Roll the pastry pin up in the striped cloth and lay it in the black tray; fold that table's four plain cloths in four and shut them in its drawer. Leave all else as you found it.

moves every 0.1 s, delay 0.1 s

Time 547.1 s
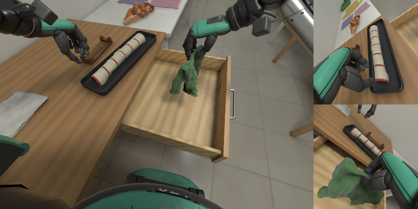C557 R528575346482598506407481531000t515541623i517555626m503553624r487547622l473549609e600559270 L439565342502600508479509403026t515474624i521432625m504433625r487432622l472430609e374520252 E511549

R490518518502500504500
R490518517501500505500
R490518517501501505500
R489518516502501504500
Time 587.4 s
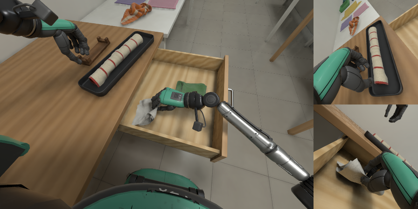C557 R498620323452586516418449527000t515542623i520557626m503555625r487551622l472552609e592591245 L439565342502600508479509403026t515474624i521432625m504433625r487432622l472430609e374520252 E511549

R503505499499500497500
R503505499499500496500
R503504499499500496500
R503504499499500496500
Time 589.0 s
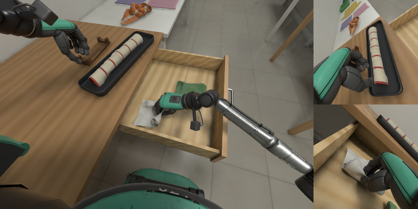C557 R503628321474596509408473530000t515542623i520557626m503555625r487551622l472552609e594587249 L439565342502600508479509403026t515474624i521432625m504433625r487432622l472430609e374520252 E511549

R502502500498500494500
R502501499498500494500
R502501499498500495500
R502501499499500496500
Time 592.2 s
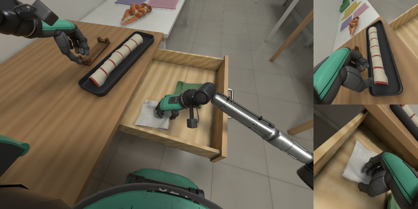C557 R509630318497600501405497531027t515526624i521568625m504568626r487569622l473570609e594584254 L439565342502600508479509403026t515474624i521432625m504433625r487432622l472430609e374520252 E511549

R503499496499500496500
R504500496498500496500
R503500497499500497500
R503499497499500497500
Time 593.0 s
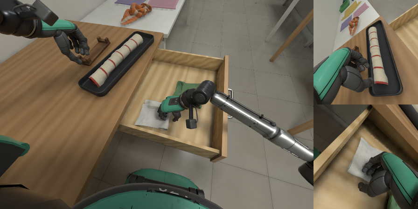C557 R511629315506600498405506531027t515526624i521568625m504568626r487569622l473570609e595582255 L439565342502600508479509403026t515474624i521432625m504433625r487432622l472430609e374520252 E511549

hold
hold
R501495500t500495500i500505500m500505500r500505500l500505500
R501489500t500489500i500511500m500511500r500511500l500511500
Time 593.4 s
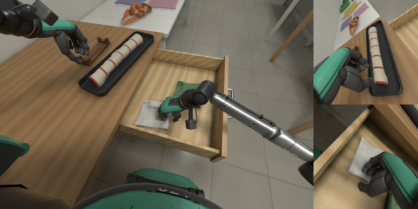C557 R511629315507600498405507531029t515525624i521569625m504569626r487570622l473571610e595582256 L439565342502600508479509403026t515474624i521432625m504433625r487432622l472430609e374520252 E511549

R501482500499500500500t500487500i500512500m500513500r500512500l500511500
R501478500t500491500l500508500
R503472501
R505467502500500501500
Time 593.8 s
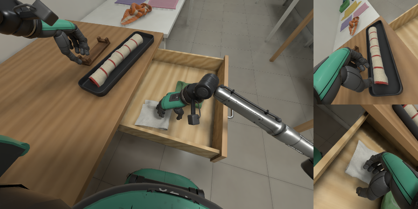C557 R512620315507600498405507531054t515513624i521581625m504581626r487581622l473583610e596580257 L439565342502600508479509403026t515474624i521432625m504433625r487432622l472430609e374520252 E511549

R507463503500500502500
R510461505501500502500
R512461507501500502500
R512461507500500502500
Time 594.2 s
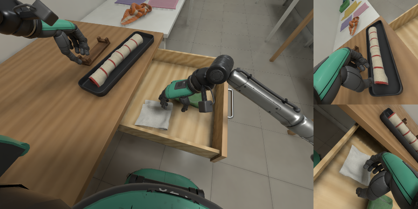C557 R516604317504600499405504531054t515512624i521581625m504582626r487582622l473584610e599575259 L439565342502600508479509403026t515474624i521432625m504433625r487432622l472430609e374520252 E511549

R514463509500500502500
R517466512500500502500
R521470516500500502500
R524473518500500502500
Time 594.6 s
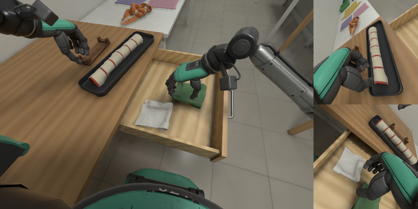C557 R523589322501600499405501531054t515512624i521581625m504582626r487582622l473584610e602569262 L439565342502600508479509403026t515474624i521432625m504433625r487432622l472430609e374520252 E511549

R526475520
R526476520501500501500
R525477519501500502500
R523479518
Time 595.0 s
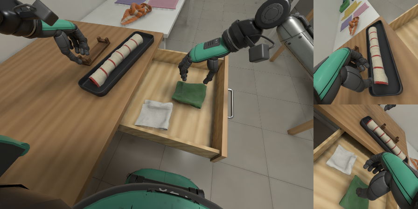C557 R534579330498600500405498531054t515512624i521581625m504582626r487582622l473584610e604564263 L439565342502600508479509403026t515474624i521432625m504433625r487432622l472430609e374520252 E511549

R520482516500500501500
R516485513
R512488509
R508492506501500500500
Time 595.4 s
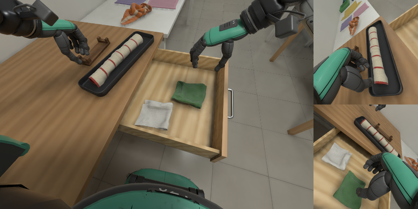C557 R541573335497600500405497531054t515512624i521581625m504582626r487582622l473584610e604561266 L439565342502600508479509403026t515474624i521432625m504433625r487432622l472430609e374520252 E511549

R504496503
R501498501
hold
hold
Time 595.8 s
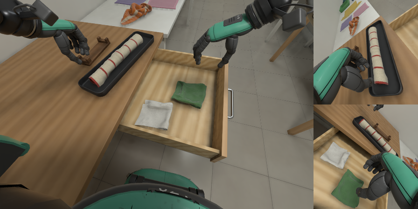C557 R542572336497600501405497531054t515512624i521581625m504582626r487582622l473584610e604560266 L439565342502600508479509403026t515474624i521432625m504433625r487432622l472430609e374520252 E511549

hold
B500500503
B500500508
B500500515
B500500521
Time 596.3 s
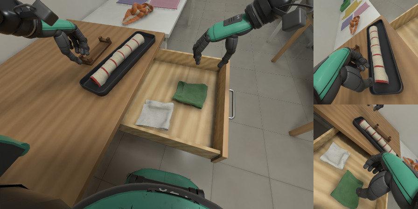C557 R542572336497600501405497531054t515512624i521581625m504582626r487582622l473584610e604560266 L439565342502600508479509403026t515474624i521432625m504433625r487432622l472430609e374520252 E511549

B500500527
B500500533
B500500539
B500500544
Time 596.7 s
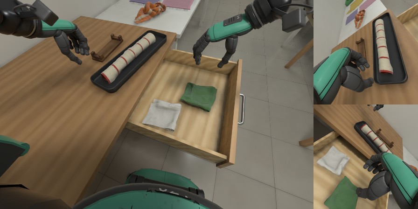C557 R542572336497600501405497531054t515512624i521581625m504582626r487582622l473584610e604560266 L439565342502600508479509403026t515474624i521432625m504433625r487432622l472430609e374520252 E511549

B500500550
B499500555
B499500560
B500500564
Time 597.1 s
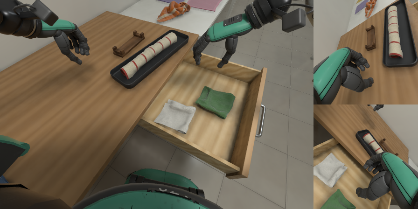C557 R542572336497600501405497531054t515512624i521581625m504582626r487582622l473584610e604560266 L439565342502600508479509403026t515474624i521432625m504433625r487432622l472430609e374520252 E511549

B500500568
B500500572
B500500576
B500500579
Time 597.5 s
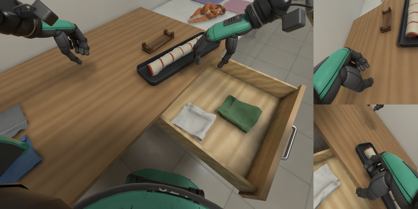C557 R542572336497600501405497531054t515512624i521581625m504582626r487582622l473584610e604560266 L439565342502600508479509403026t515474624i521432625m504433625r487432622l472430609e374520252 E511549

B499500581
B500500583
B500500586
B500500587
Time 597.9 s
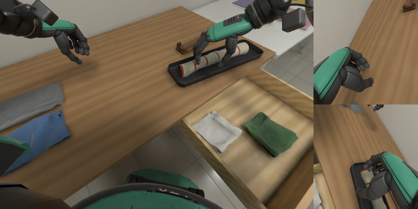C557 R542572336497600501405497531054t515512624i521581625m504582626r487582622l473584610e604560266 L439565342502600508479509403026t515474624i521432625m504433625r487432622l472430609e374520252 E511549

B499501588
B500501589
B500500589
B500500588
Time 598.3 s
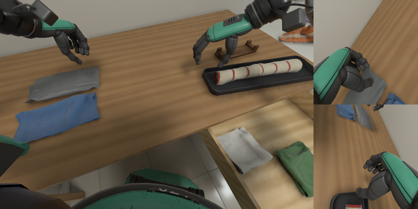C557 R542572336497600501405497531054t515512624i521581625m504582626r487582622l473584610e604560266 L439565342502600508479509403026t515474624i521432625m504433625r487432622l472430609e375520252 E511549

B499500587
B499500586
B500500585
B500500583
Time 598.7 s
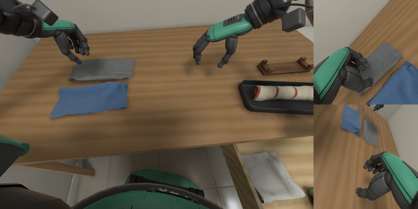C557 R542572336497600501405497531054t515512624i521581625m504582626r487582622l473584610e604560266 L439565343502600508479509403026t515474624i521432625m504433625r487432622l472430609e374520252 E511549

B500500580
B500500577
B500500573
B499500570
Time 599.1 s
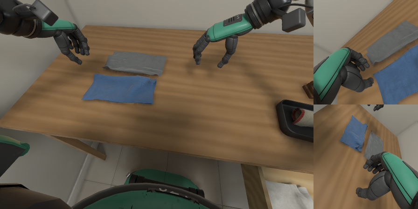C557 R542572336497600501405497531054t515512624i521581625m504582626r487582622l473584610e604560266 L439565342502600508479509403026t515474624i521432625m504433625r487432622l472430609e374520252 E511549

B499500566
B500500562
B500500556
B500500551
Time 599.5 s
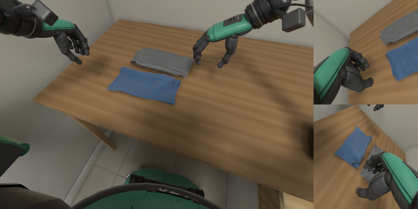C557 R542572336497600501405497531054t515512624i521581625m504582626r487582622l473584610e604560266 L439565342502600508479509403026t515474624i521432625m504433625r487432622l472430609e374520252 E511549

B500500546
B500500542
B500500536
B500500529
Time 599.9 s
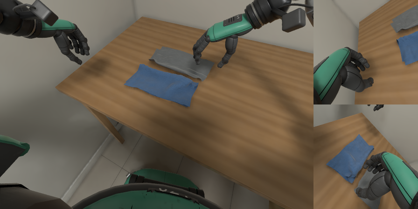C557 R542572336497600501405497531054t515512624i521581625m504582626r487582622l473584610e604560266 L439565342502600508479509403026t515474624i521432625m504433625r487432622l472430609e374520252 E511549

B500500523
B500500517
B500500511
B500500505
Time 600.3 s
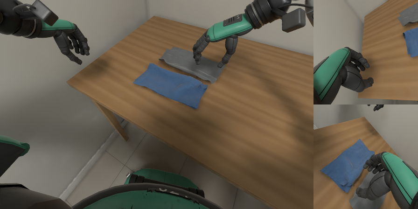C557 R542572336497600501405497531054t515512624i521581625m504582626r487582622l473584610e604560266 L439565342502600508479509403026t515474624i521432625m504433625r487432622l472430609e374520252 E511549

hold
hold
R496502500500501500500
R490504501500503500500
R483506502500504500500
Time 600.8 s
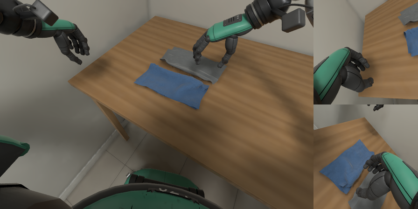C557 R541572336497600501405497532054t515512624i521581625m504582626r487582622l473584610e603561266 L439565342502600508479509403026t515474624i521432625m504433625r487432622l472430609e374520252 E511549

R479508503500505499500
R474510504500507499500
R470512504500508499500
R468513504500509500500
